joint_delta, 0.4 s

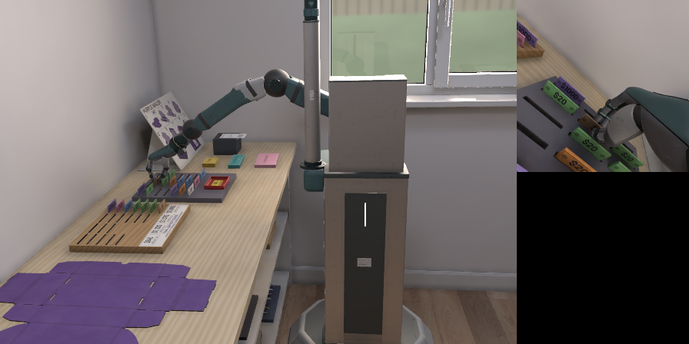R joints -89 56 68 9 0, 53 766 45, 0 18 -98, 1 98 18, 9, tips 15 35 124, 24 59 126, 7 59 125. Torso joints 532. Base. Camera -1859 89 698, 94 14 -31, 14 -99 -4

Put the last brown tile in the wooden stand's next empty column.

R500499502499500491t500505500i500494500m500495500 B500500500
